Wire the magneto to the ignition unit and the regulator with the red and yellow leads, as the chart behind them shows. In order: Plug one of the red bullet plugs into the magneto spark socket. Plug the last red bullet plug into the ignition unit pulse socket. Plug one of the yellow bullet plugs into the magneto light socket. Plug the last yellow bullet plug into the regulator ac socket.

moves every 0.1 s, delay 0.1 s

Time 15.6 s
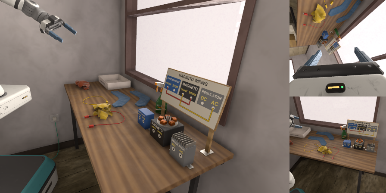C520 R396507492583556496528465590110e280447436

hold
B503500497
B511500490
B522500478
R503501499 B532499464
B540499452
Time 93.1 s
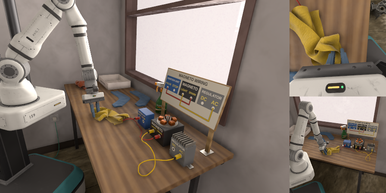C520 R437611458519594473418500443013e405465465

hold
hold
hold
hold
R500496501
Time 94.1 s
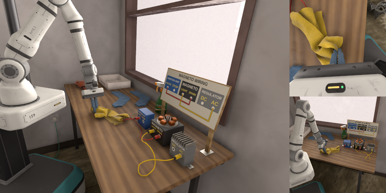C520 R436604461519594473418500443002e399461465

R498497509
R499499503
hold
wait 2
R499500501
R499500503500501500500
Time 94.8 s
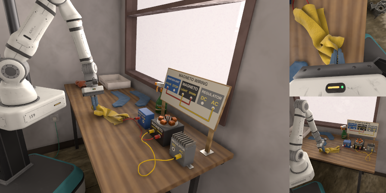C520 R435603464518594473418500443002e396460466

R498500505
R498501505500501500500
R497501505500501500500
R497500506500501500500
R497500506500501500500
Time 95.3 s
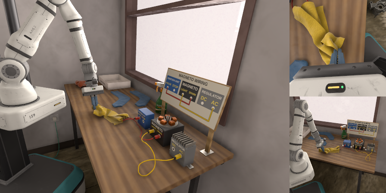C520 R434603466518594472417500444002e396460468

R498500506500501500500
R498501505500502500500
R498501505
R497500505500501500500
R497500506500501500500
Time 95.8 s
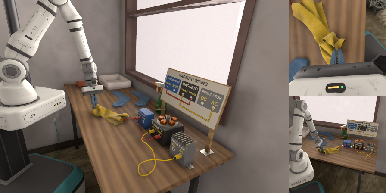C520 R433604469518594472416500446002e395461470

R497500506
R498501505500501500500
R498501505500501500500
R498500505500501500500
R497500506500501500500
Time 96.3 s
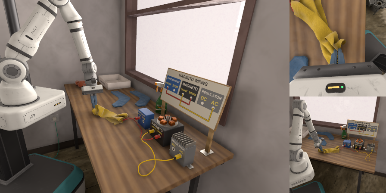C520 R431604472517594472415500447002e395461472

R497500506500502500500
R497501506
R498500505
R498500505501501500500
R497500505
